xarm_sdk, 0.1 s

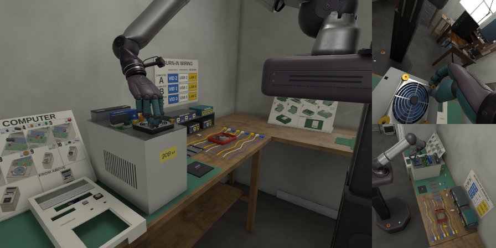R 409 250 274, 1 0 -100, -98 19 -1, 7, tips 15 35 124, 23 55 125, 6 59 124, -10 43 56, -22 42 51. Base. Camera -26 614 422, 63 -73 -26, -76 -65 0
arm.set_servo_cartesian([408.6, 250.5, 273.8, -179.3, -0.1, -100.9])
arm.set_gripper_position(59)
arm.move_thumb(15.2, 35.0, 124.2)
arm.move_index(23.3, 54.5, 124.7)
arm.move_middle(6.3, 58.8, 124.5)
arm.move_ring(-10.0, 43.4, 55.7)
arm.move_little(-21.7, 41.7, 50.7)
base.move(0.0, 0.0, 0.0)

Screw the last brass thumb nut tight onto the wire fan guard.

arm.set_servo_cartesian([406.8, 251.7, 274.0, -179.7, 0.4, -139.4])
arm.set_gripper_position(0)
arm.move_thumb(13.6, 47.8, 120.0)
arm.move_index(22.9, 53.3, 124.3)
arm.move_middle(5.7, 47.9, 119.4)
arm.move_ring(-10.2, 43.7, 55.5)
arm.move_little(-21.3, 41.7, 50.7)
base.move(-0.1, 0.0, 0.0)
